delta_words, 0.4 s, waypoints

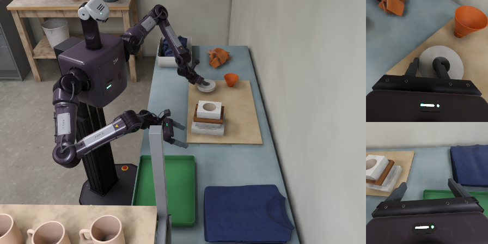R -9 1032 1110, 82 57 9, 10 1 -99, 110. L 115 1190 1795, 58 68 46, 62 0 -78, 44. Base. Camera 1232, -1 65 76, 100 1 0

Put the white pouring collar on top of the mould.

R tipaway 0 L up 10 near 2 tipaway 0 close 10 B500500499
